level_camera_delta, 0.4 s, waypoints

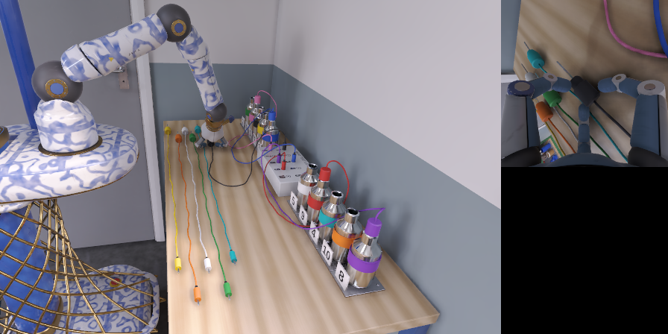R -139 546 1232, -16 75 64, 17 66 -73, 43, tips 0 -30 133, 26 15 133, -26 14 132. Base. Camera 559, 3 47 88, 100 -6 0

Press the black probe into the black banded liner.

R500503501500500500497t500504500i498499500m502501501 B500500500
